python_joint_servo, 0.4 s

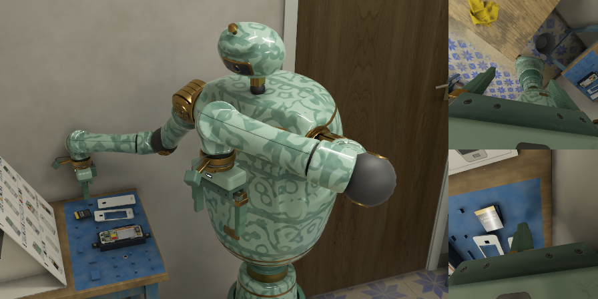R joints -13 41 45 77 79 -113 17, 205 -669 40, 0 1 -100, -39 -92 0, 0. L joints 126 47 -91 118 -104 121 -148, 368 184 436, 0 0 -100, 0 -100 0, 110. Torso joints 356. Base. Camera 1017 880 1074, -62 -64 -45, -72 69 -1
right.servo_j([-0.221, 0.711, 0.792, 1.337, 1.379, -1.980, 0.304])
right.gripper.move(0.000)
left.servo_j([2.191, 0.815, -1.590, 2.067, -1.810, 2.115, -2.583])
left.gripper.move(0.110)
torso.move(0.356)
base.move(0.000, 0.000, 0.000)

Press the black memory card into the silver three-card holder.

right.servo_j([-0.203, 0.700, 0.769, 1.299, 1.337, -1.926, 0.265])
